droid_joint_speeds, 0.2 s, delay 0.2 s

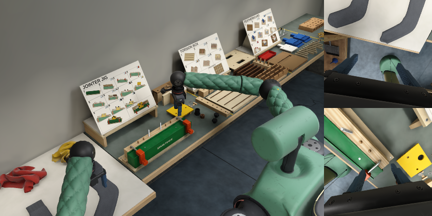R joints 87 48 -82 92 88 -95 -15, 855 -299 154, 1 1 -100, 86 -51 0, 71. L joints 103 78 -86 121 101 -103 45, 599 450 273, 0 0 -100, 0 -100 0, 110. Torso joints 632. Base. Camera -220 821 1264, 60 -56 -58, -69 -72 -3

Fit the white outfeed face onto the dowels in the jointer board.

[-0.02, -0.09, 0.03, -0.19, 0.00, -0.02, -0.92, 0.35, 0.00, 0.00, 0.00, 0.01, 0.00, 0.00, 0.00, 0.00, 0.004, 0.000, 0.000, 0.00]
